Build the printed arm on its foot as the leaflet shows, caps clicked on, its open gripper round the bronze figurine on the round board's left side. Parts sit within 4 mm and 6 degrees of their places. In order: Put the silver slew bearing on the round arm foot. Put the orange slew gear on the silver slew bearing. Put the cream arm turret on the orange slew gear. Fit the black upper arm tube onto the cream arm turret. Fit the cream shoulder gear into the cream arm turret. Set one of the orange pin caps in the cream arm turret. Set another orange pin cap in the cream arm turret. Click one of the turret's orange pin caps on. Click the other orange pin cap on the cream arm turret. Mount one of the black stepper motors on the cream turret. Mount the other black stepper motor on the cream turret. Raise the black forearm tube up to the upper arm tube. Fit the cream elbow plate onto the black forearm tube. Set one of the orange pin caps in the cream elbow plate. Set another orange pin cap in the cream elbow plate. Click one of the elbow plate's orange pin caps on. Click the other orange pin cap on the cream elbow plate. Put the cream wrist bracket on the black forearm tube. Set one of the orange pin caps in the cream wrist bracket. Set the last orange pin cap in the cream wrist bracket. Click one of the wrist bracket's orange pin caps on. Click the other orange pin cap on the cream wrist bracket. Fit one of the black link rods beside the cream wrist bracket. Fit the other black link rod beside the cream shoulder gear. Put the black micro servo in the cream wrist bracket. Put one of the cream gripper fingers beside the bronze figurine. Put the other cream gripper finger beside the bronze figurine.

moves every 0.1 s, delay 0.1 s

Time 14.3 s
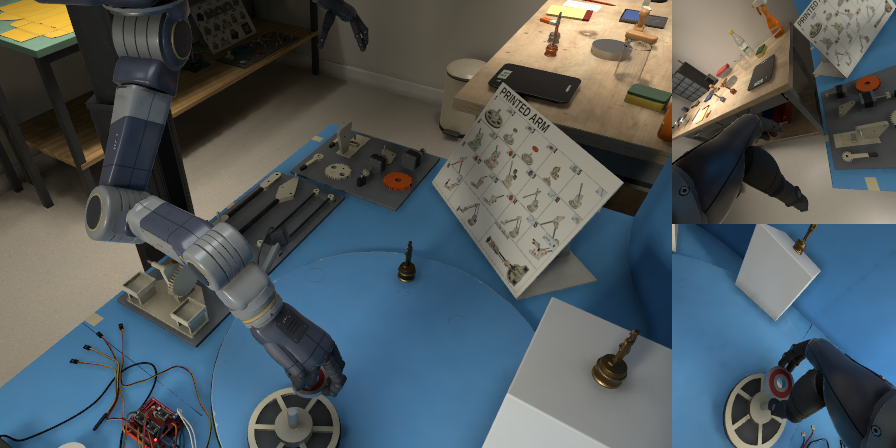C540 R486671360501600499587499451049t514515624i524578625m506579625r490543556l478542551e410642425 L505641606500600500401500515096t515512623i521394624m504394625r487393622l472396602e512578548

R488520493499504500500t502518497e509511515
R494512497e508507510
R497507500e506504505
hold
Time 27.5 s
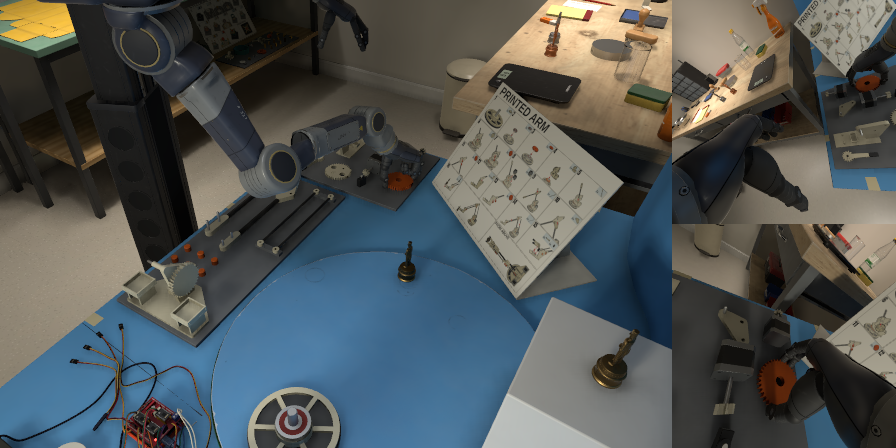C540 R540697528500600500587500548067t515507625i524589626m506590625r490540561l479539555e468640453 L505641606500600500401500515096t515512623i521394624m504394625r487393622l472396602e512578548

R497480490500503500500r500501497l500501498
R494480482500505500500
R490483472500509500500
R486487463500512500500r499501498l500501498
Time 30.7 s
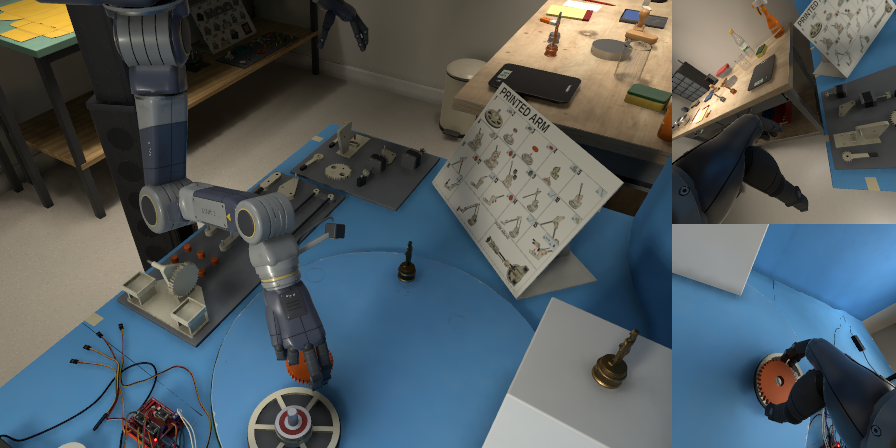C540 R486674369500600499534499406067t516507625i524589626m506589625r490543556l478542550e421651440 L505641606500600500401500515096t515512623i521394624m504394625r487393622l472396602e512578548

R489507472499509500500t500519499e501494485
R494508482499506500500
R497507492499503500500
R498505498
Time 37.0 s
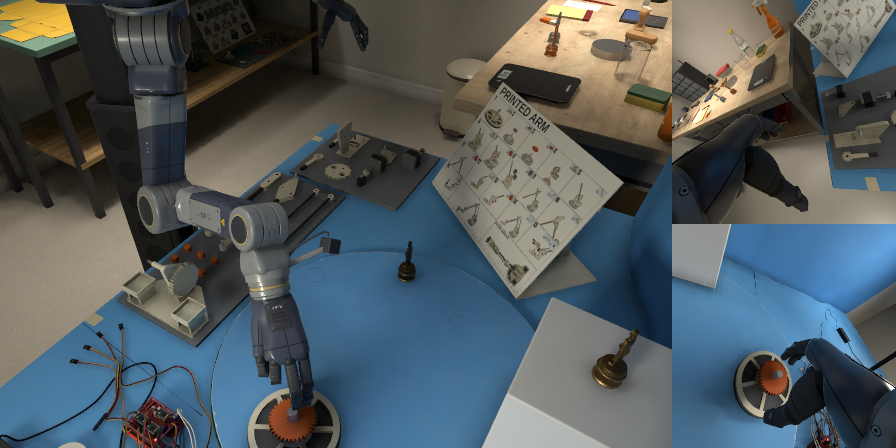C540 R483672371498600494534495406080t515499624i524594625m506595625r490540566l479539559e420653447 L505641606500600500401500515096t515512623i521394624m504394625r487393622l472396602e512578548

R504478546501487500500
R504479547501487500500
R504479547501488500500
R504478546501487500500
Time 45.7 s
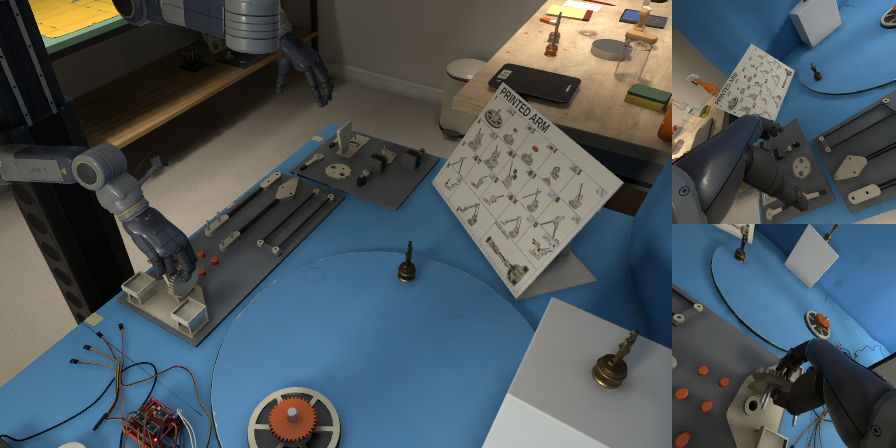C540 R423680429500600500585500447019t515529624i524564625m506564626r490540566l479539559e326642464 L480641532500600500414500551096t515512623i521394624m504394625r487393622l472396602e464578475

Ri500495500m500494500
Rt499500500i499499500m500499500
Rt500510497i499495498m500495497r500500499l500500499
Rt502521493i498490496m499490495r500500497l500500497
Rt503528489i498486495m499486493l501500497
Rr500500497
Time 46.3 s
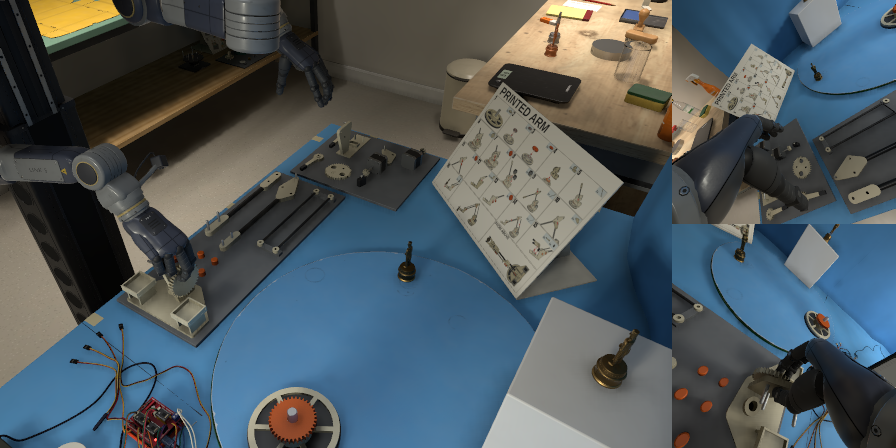C540 R423680429500600500585500447014t515532624i524561625m506561625r490540564l478539558e326642464 L480641532500600500414500551096t515512623i521394624m504394625r487393622l472396602e464578475

R499497500t503527489i498486495m500486494r500500497l501501498
R499493500l501500498
R499488499r500500497l500500498
R502483497r500500497l500500498
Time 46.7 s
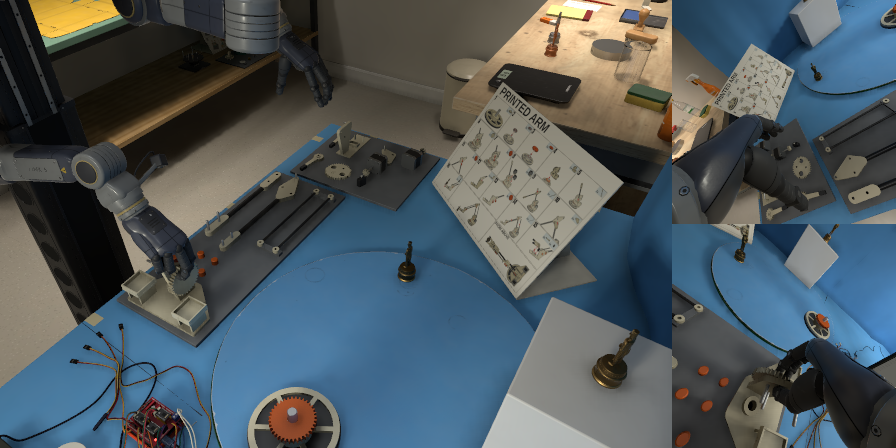C540 R423678429500600500584500446013t515532624i525560625m507561626r490540561l479540555e327643464 L480641532500600500414500551096t515512623i521394624m504394625r487393622l472396602e464578475

R506480492
R512479485m498486493r500501497l500501498
R518481478
R522485473
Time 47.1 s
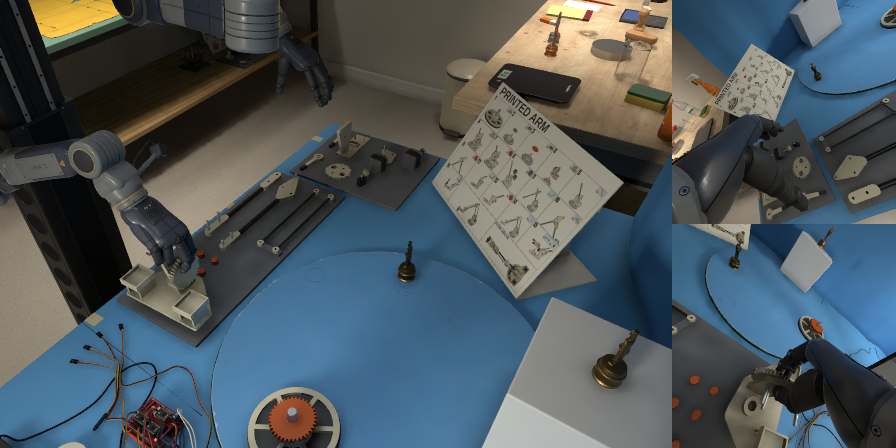C540 R427670425500600500584500446013t515532624i525560625m507561626r491540558l479540553e337650454 L479641532500600500414500551096t515512623i521394624m504394625r487393622l472396602e464578475

R525489471r499501499l500501499
R525491470
R525491467
R528490464t504527489r500502499
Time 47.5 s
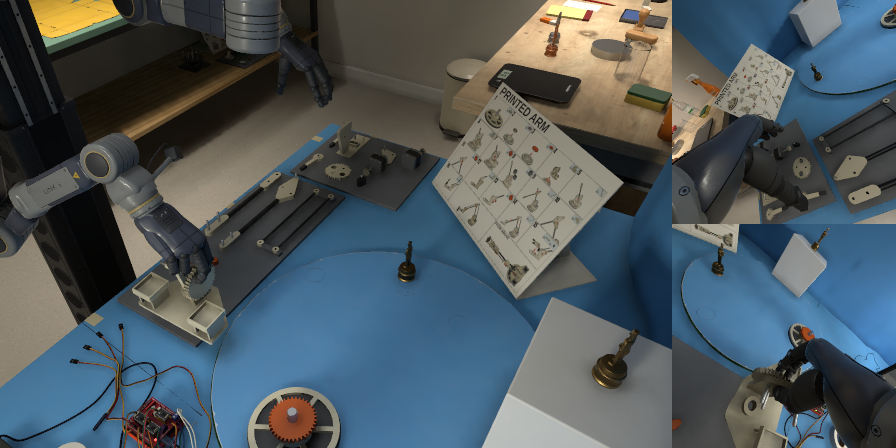C540 R440665409499600500585501447013t515532624i525560625m506561625r490541557l478542552e351655422 L480641531500600500414500551096t515512623i521394624m504394625r487393622l472396602e464578475

R530488463
R532487463
R532487463
R532488463e525479465
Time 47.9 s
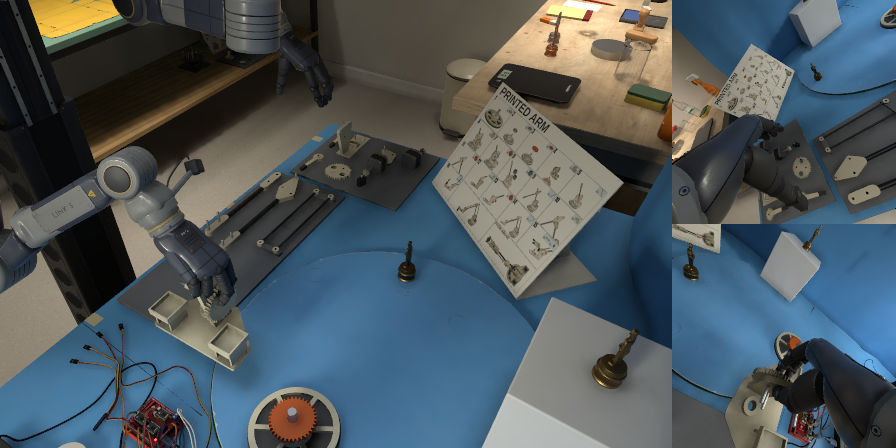C540 R452661395499600500584501446013t516532624i525560625m506561625r490543556l478542551e364647400 L480641531500600500414500551096t515512623i521394624m504394625r487393622l472396602e464578475

R532489462e524477469
R531489462e524477474
R531489462
R532490462
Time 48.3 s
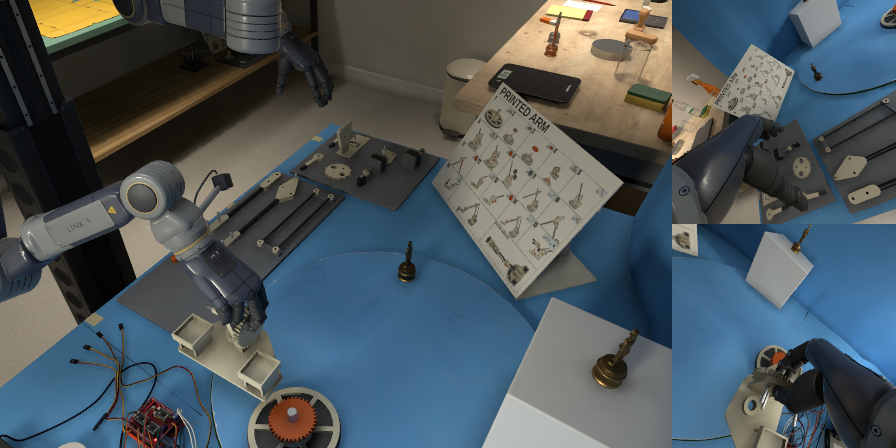C540 R467656378499600501584501446013t516532624i525560625m506561625r490543556l478542551e375637387 L479641531500600500414500551096t515512623i521394624m504394625r487393622l472396602e464578475

R532493463
R531497463
R528503466
R524508471
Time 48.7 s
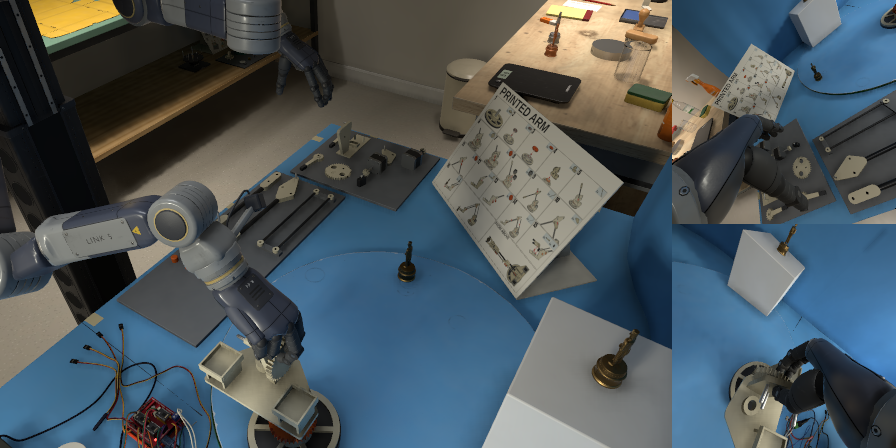C540 R481654361499600501584501446013t516532624i525560625m506561625r490543556l478542551e386626382 L480641531500600500414500551096t515512623i521394624m504394625r487393622l472396602e464578476

R517510478
R511510485
R505510493
R500507498
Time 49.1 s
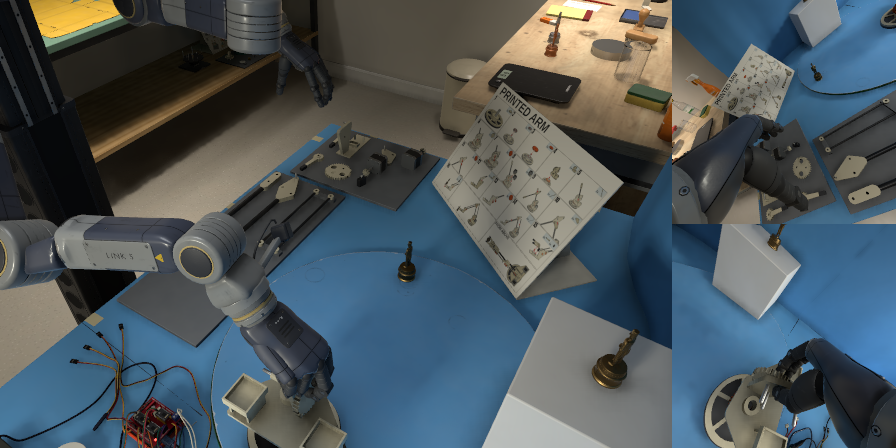C540 R489659352500600501584501446013t516532624i525560625m506561625r490543556l478542551e391622382 L480641531500600500414500551096t515512623i521394624m504394625r487393622l472396602e465578476

R498503500
hold
R499500501
hold
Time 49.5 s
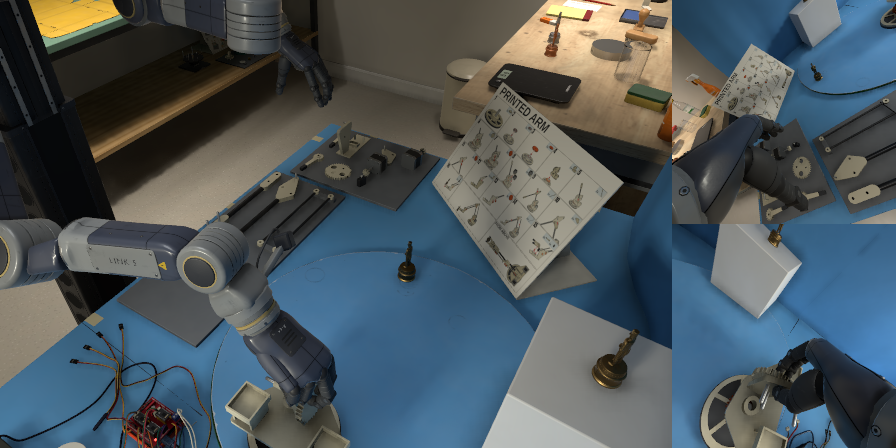C540 R488660352500600500584500446013t516532624i525560625m506561625r490543556l478542551e390623383 L479641531500600500414500551096t515512623i521394624m504394625r487393622l472396602e465578476

R499499501
hold
hold
R498497501
hold
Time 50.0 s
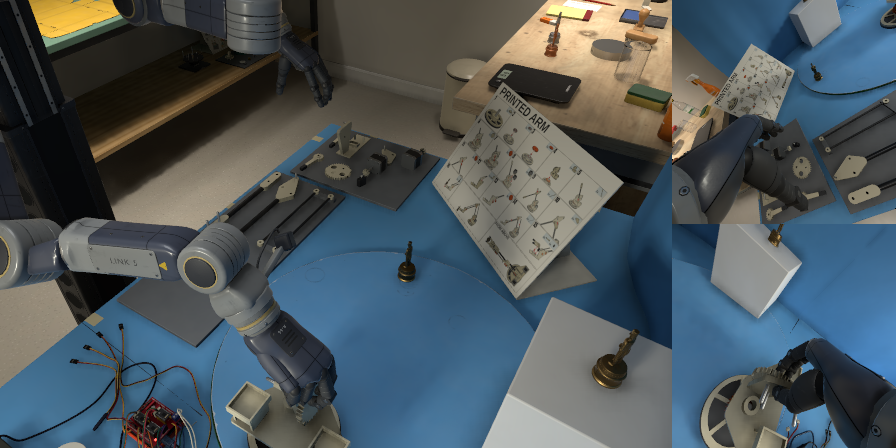C540 R488661352500600500584500446013t516532624i525560625m506561625r490543556l478542551e390623383 L479641531500600500414500551096t515512623i521394624m504394625r487393622l472396602e464578476

hold
hold
R499500500499500501500
R499501500498500501500
R499501501498500501500
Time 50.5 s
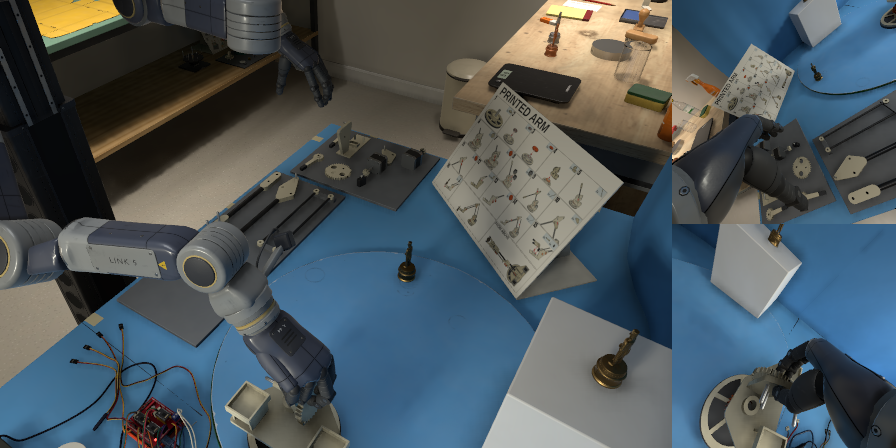C540 R488661352499600499584500446013t516532624i525560625m506561625r490543556l478542551e390623383 L479641531500600500414500551096t515512623i521394624m504394625r487393622l472396602e464578476

R499501501498500501500
hold
hold
hold
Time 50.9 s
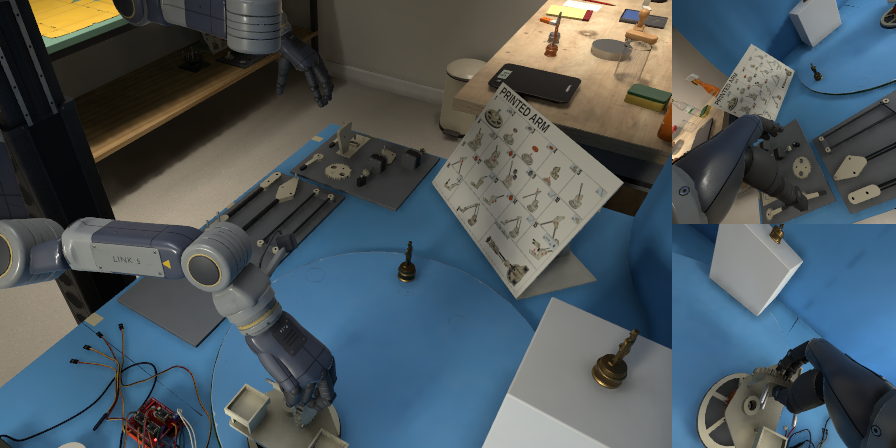C540 R488662352498600497584500446013t516532624i525560625m506561625r490543556l478542551e391623383 L479641531500600500414500551096t515512623i521394624m504394625r487393622l472396602e464578476

R498499500499500501500
hold
R499499501500500501500
R499500501
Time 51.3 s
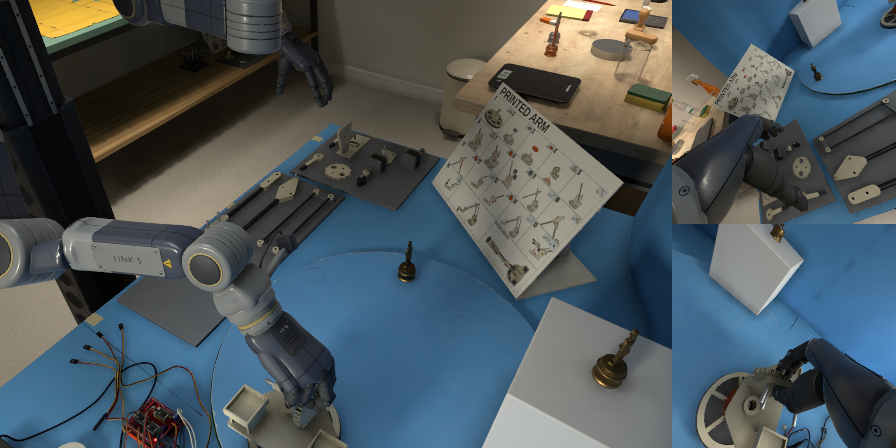C540 R488662352497600497584501446013t516532624i525560625m506561625r490543556l478542551e391623383 L479641531500600500414500551096t515512623i521394624m504394625r487393622l472396602e464578476

R499502500
R499503500
R499503501e500498498
R498504501
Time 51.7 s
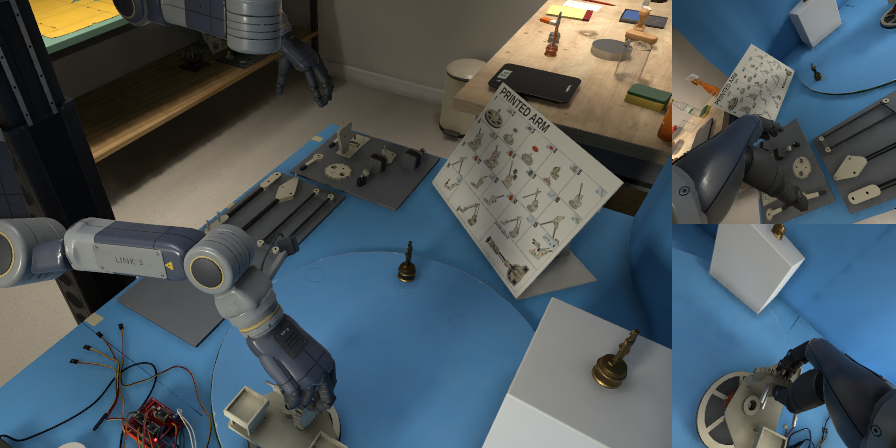C540 R488663352497600497584501446013t516532624i525560625m506561625r490543556l478542551e391623383 L479641531500600500414500551096t515512623i521394624m504394625r487393622l472396602e464578476

hold
R499500500
hold
R499498501
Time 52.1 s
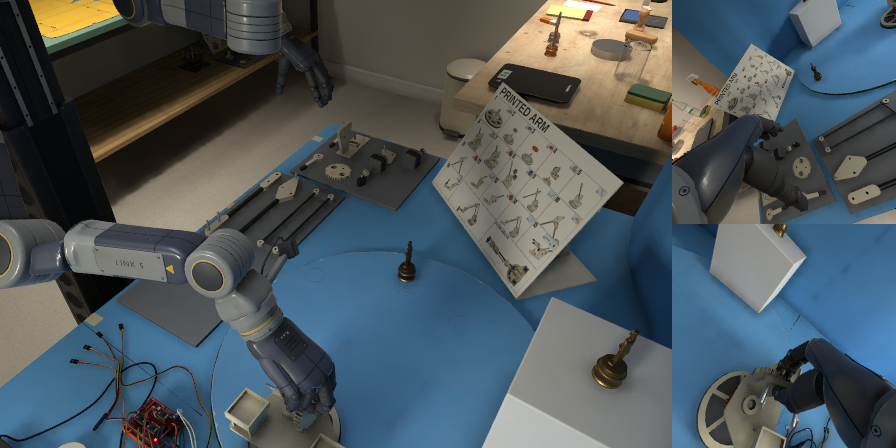C540 R488665351497600497584501446013t516532624i525560625m506561625r490543556l478542551e390623383 L479641531500600500414500551096t515512623i521394624m504394625r487393622l472396602e464578476

R499498501
R499500501
R499502501
R500504501499499500500
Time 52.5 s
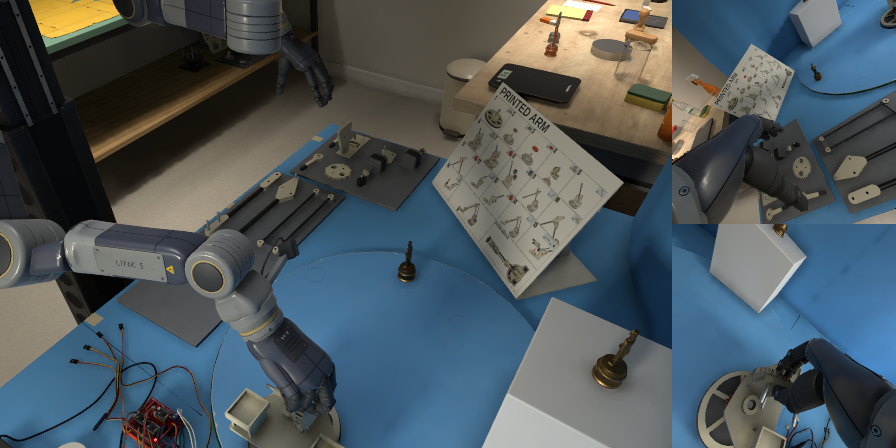C540 R488665352497600497584501446013t516532624i525560625m506561625r490543556l478542551e390623383 L479641531500600500414500551096t515512623i521394624m504394625r487393622l472396602e464578476

R500506501
R499505501
R499503501500500501500
hold
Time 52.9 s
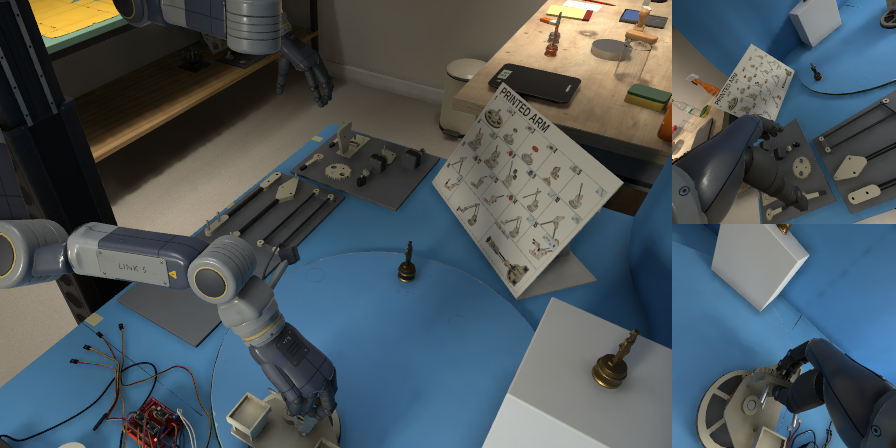C540 R488668352496600496585501447013t516532624i525560625m506561625r490543556l478542551e391624383 L479641531500600500414500551096t515512623i521394624m504394625r487393622l472396602e464578476

R499499501
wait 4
R499500501
hold
hold
Rt502521492i497489496m500490495
Rt501507498i499496499m500496499
Rt500499500i500501500m500501500
Rt500498500i501502500m499502500
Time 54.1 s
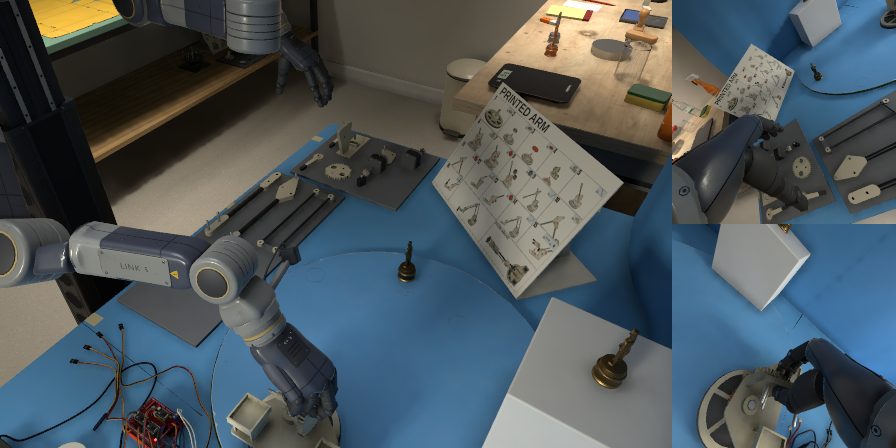C540 R488668352496600496585501447015t515531624i524561625m507561626r490543556l478542551e391623383 L479641531500600500414500551096t515512623i521394624m504394625r487393622l472396602e464578476

Rt500497500i501504500m500504500
R499500500t500497500i500504500m500504500
R499500500t500496500i500505500m500505500r500498504l500499502
Ri499504500r500499503l501498505
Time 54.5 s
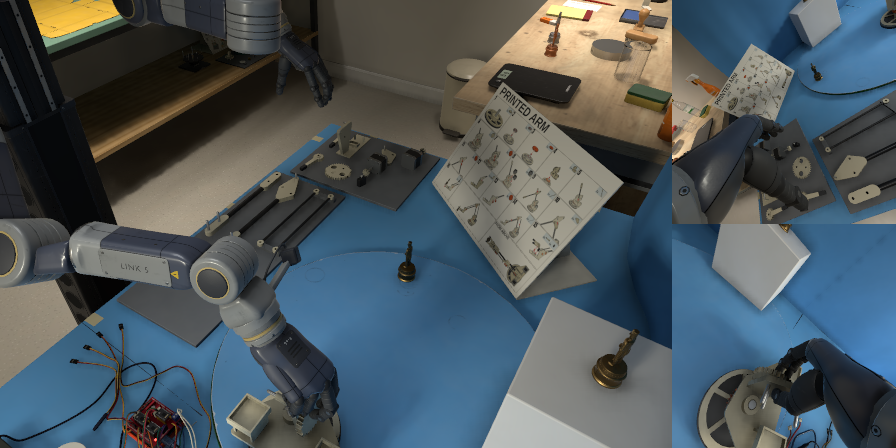C540 R488668352496600496585502447022t515528624i525565625m506565626r490543556l478542551e391623383 L479641531500600500414500551096t515512623i521394624m504394625r487393622l472396602e464578476

Ri499502500r500498507l500499504
Rr500500504
Rr500500504l500500502
R499496501r500500502
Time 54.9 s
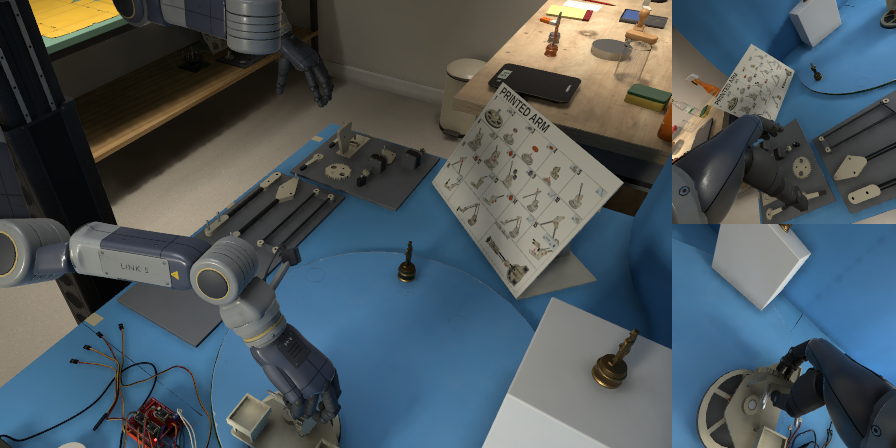C540 R488668352496600496585502447027t515526624i524568625m506568626r490541562l478540556e391623383 L479641531500600500414500551096t515512623i521394624m504394625r487393622l472396602e464578476

R498492501r500500502l500500502
R498484500499500499500r500500502l500500502
R499478500r500500502
R500478501r500499501
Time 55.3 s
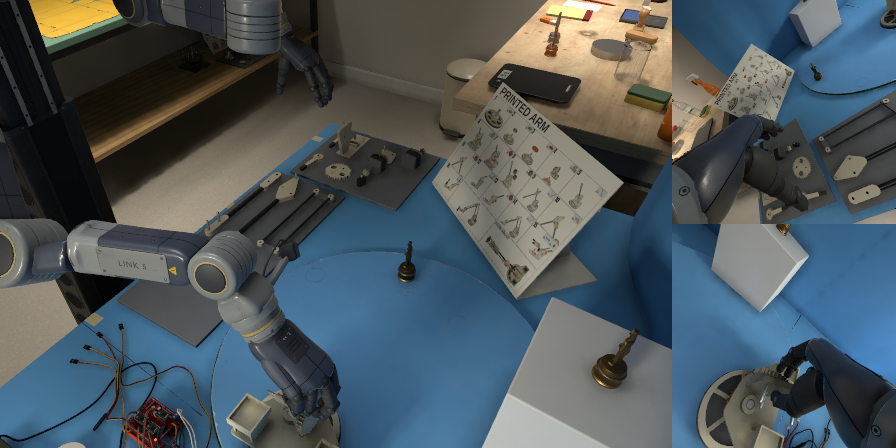C540 R488662352497600495585500447027t515525624i524568625m506568626r490541565l478540559e391623382 L479641531500600500414500551096t515512623i521394624m504394625r487393622l472396602e464578476

R500481502r500499501l501499501
R500489502
R499496501
hold
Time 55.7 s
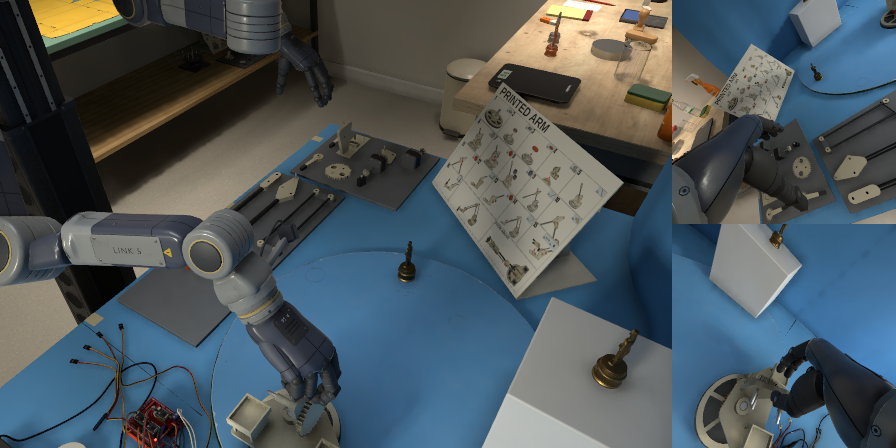C540 R488657352496600495585501447027t515525624i524568625m506568626r490540566l479539560e392621382 L479641531500600500414500551096t515512623i521394624m504394625r487393622l472396602e464578476

hold
R498499503500498500500t500497500i500504500m500504500
R496499508500495500500
R493499513500492500500i500503500m500503500
R490498518501489500500
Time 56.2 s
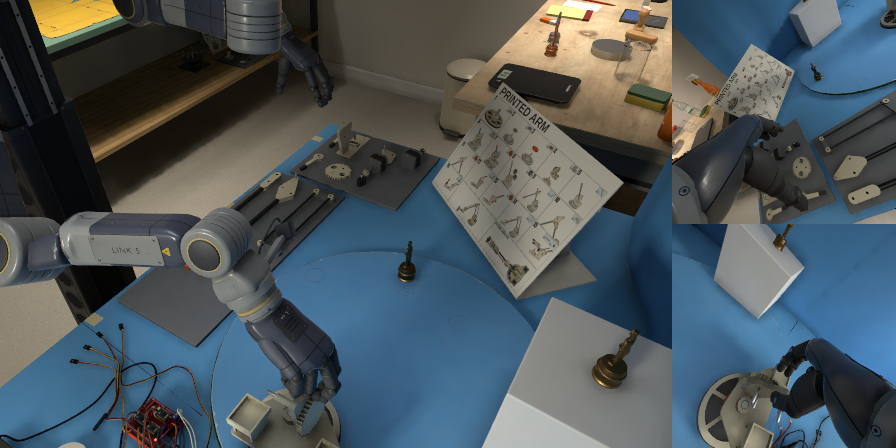C540 R487657355497600495588501453034t515523624i524571625m506572626r490540566l479539560e390623382 L480641531500600500414500551096t515512623i521394624m504394625r487393622l472396602e464578476

R488497522501485501500
R487498526500483501500
R487498527500482500500e487507499
R487499527501482500500
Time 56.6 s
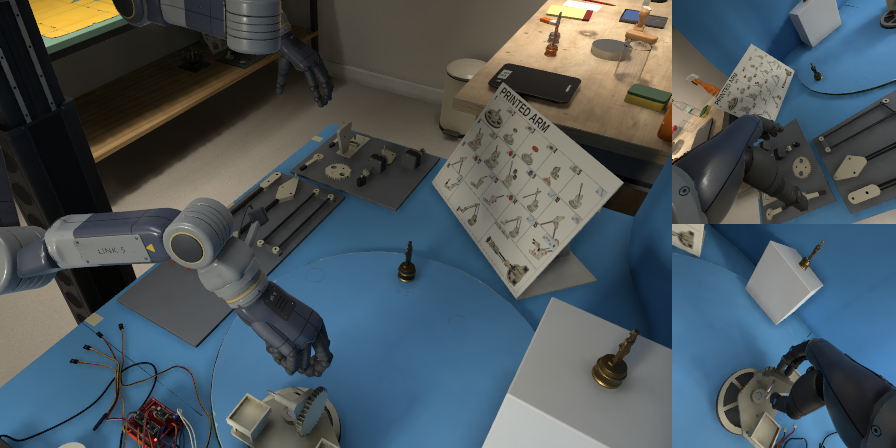C540 R482656366497600494597501477034t515523624i524571625m506572626r490540566l479539560e383627382 L479641531500600500414500550096t515512623i521394624m504394625r487393622l472396602e464578476

R487501527501482501500
R487504527501482501500
R487505527501482501500
R486505527501482501500
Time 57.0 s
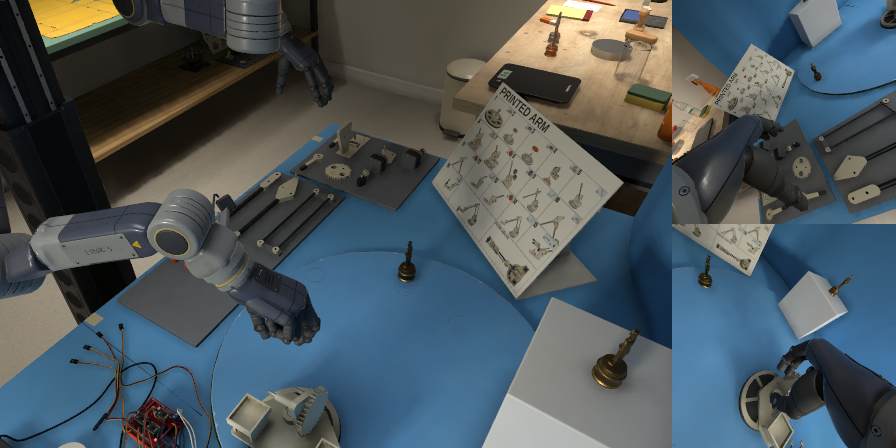C540 R477658378498600495600502504034t515523624i524571625m506572626r490540566l479539560e379631383 L479641531500600500414500551096t515512623i521394624m504394625r487393622l472396602e464578476

R486506527500481500500
R487506527500482500500
R487506527501482501500
R487506527501482501500
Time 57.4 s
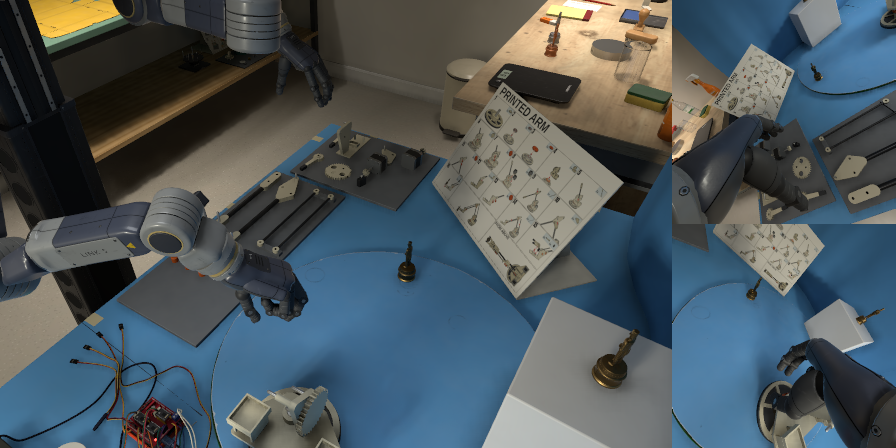C540 R471661390499600494595503532034t515523624i524571625m506572626r490540566l479539560e375634385 L479641531500600500414500551096t515512623i521394624m504394625r487393622l472396602e464578476

R487506527501482500500
R486506527501482501500e497502500
R486506527500482501500
R487505526500482500500
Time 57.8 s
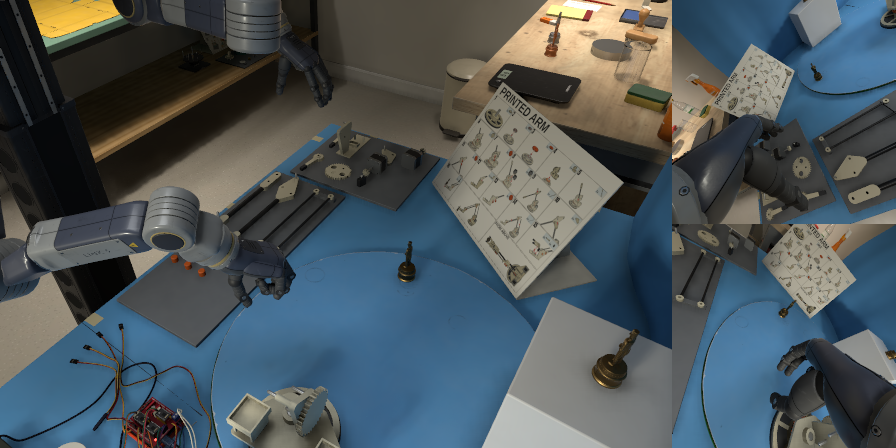C540 R467663400499600495584503554034t515523624i524571625m506572626r490540566l479539560e374636386 L479641531500600500414500551096t515512623i521394624m504394625r487393622l472396602e464578475

R487506527501482501500
R487506527501482501500
R486506527501482501500
R486506527501482500500
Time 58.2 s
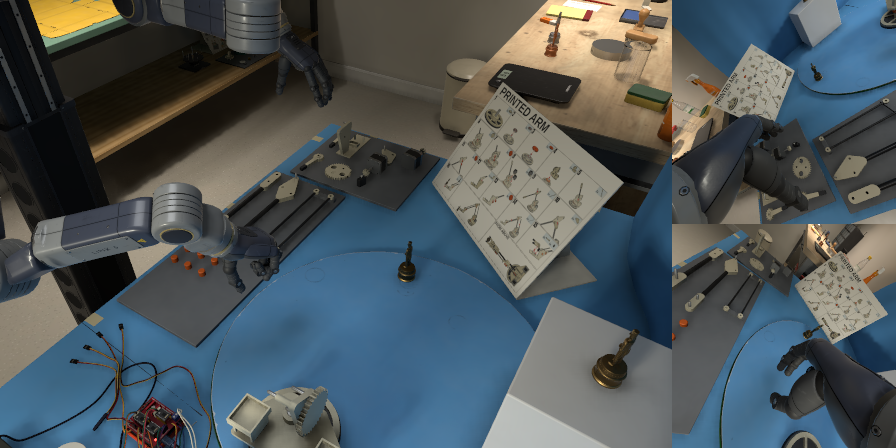C540 R460667414500600495563504578034t515523624i524571625m506572626r490540566l479539560e374637388 L479641531500600500414500551096t515512623i521394624m504394625r487393622l472396602e464578475

R487506527500482500500
R487506527500482501500
R487506527501482501500
R487507526501482500500
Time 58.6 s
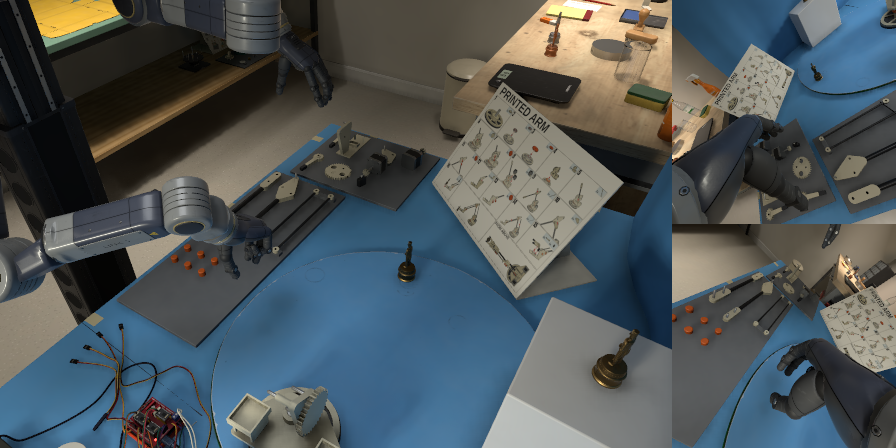C540 R455669426501600496539503592034t515523624i524571625m506572626r490540566l479539560e375638389 L479641531500600500414500551096t515512623i521394624m504394625r487393622l472396602e464578475

R486506526500482500500
R486506527500482501500e509497501
R487506527501482501500
R487506526501482500500
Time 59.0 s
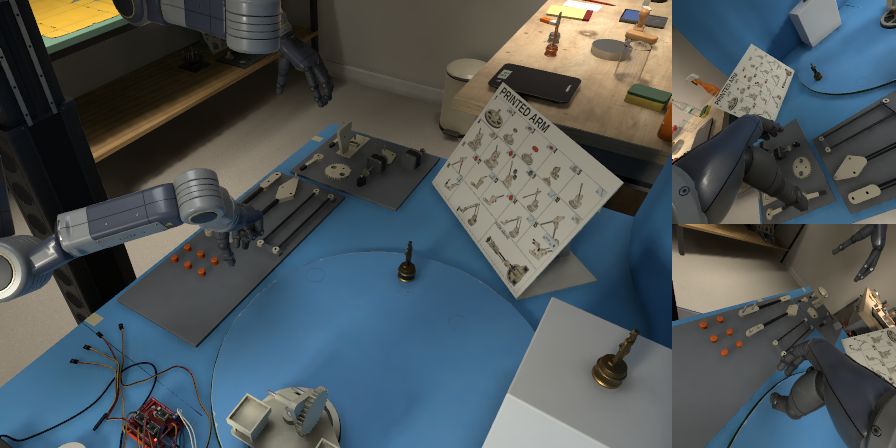C540 R450672438501600497512503599034t515523624i524571625m506572626r490540566l479539560e379638391 L479641531500600500414500551096t515512623i521394624m504394625r487393622l472396602e464578475

R487506526500482500500
R487506527500482501500
R487506527501482501500
R487506526501482500500
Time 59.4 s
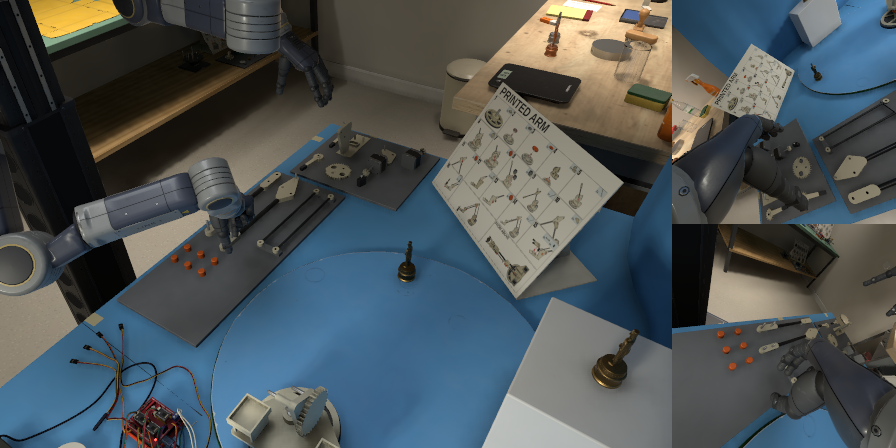C540 R445675448501600497487503599034t515523624i524571625m506572626r490540566l479539560e384637394 L479641531500600500414500551096t515512623i521394624m504394625r487393622l472396602e464578475

R487506526500482500500
R486506527500482501500
R486506527501482501500
R487506526501482500500
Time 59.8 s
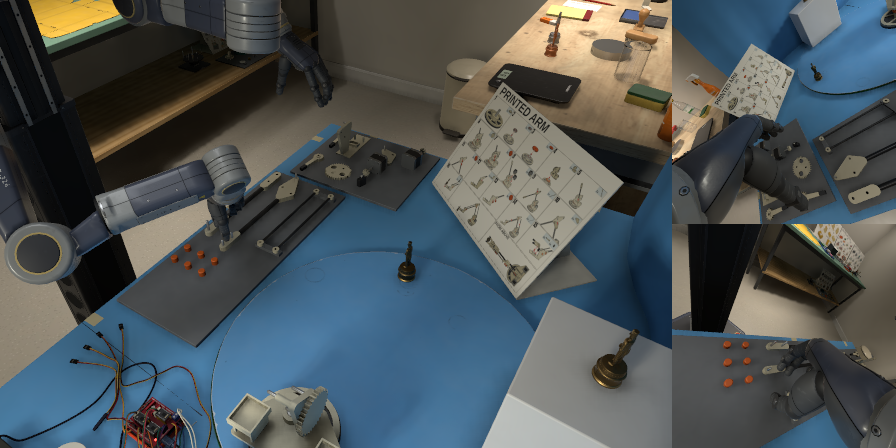C540 R439678460501600498460502592034t515523624i524571625m506572626r490540566l479539560e391636399 L480641532500600500414500551096t515512623i521394624m504394625r487393622l472396602e464578475

R487506526501482500500
R487506526500482500500e518493514
R487506526500482500500e519492516
R487506526501483500500e517494518
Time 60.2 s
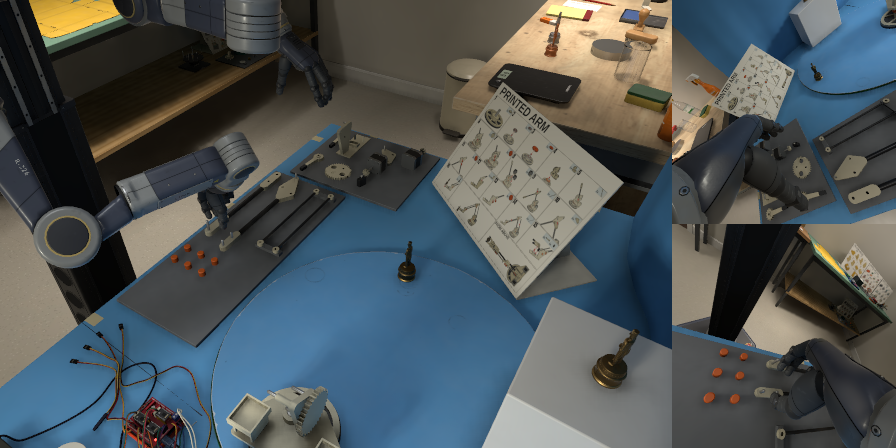C540 R434681472501600499436502577034t515523624i524571625m506572626r490540566l479539560e398633405 L480641532500600500414500551096t515512623i521394624m504394625r487393622l472396602e464578475

R487508524501484500500
R489509522501485500500
R491510517500488500500
R493510511500492500500
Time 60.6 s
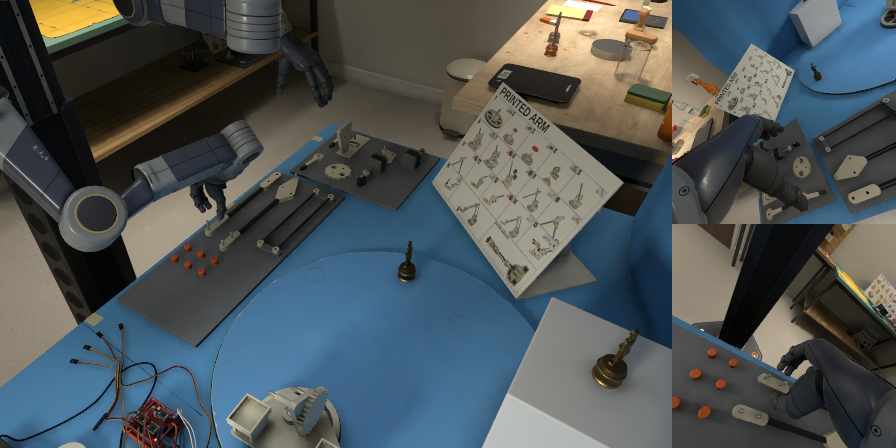C540 R430685482501600500419501559034t515523624i524571625m506572626r490540566l479539560e404632414 L480641532500600500414500551096t515512623i521394624m504394625r487393622l472396602e464578475

R496507505
R498502501501499500500
hold
R499499500500500500500
